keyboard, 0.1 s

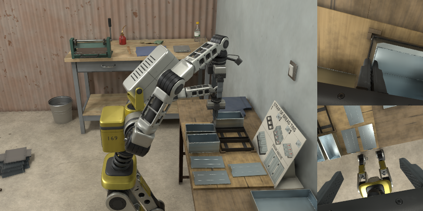R 244 576 1324, 0 100 0, 4 0 -100, 110. L 344 1008 1855, 0 100 0, 100 0 3, 2. Base. Camera 1095, -1 44 90, 100 2 0

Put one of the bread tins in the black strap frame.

L> f3 x2
